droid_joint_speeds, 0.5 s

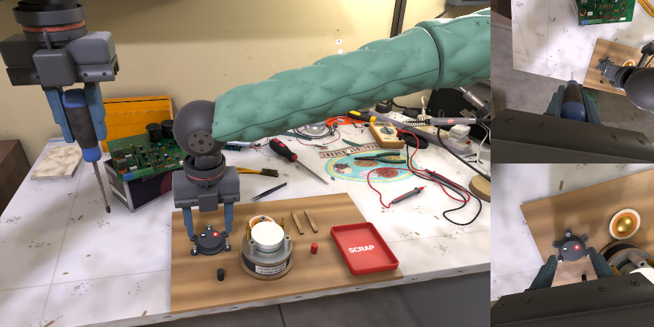R joints 114 35 -118 105 105 -72 85, 761 -112 814, 0 0 -100, -36 -93 0, 60. L joints 116 29 -98 92 -67 94 42, 785 45 1051, 0 1 -100, -36 -93 -1, 29. Torso joints 452. Camera 342 65 1261, 71 -43 -56, -52 -86 1

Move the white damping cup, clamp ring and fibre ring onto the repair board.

[0.19, 0.19, 0.00, 0.21, 0.08, -0.09, 0.01, 0.38, 0.00, 0.00, 0.00, 0.00, 0.00, 0.00, 0.00, 1.00, -0.001]
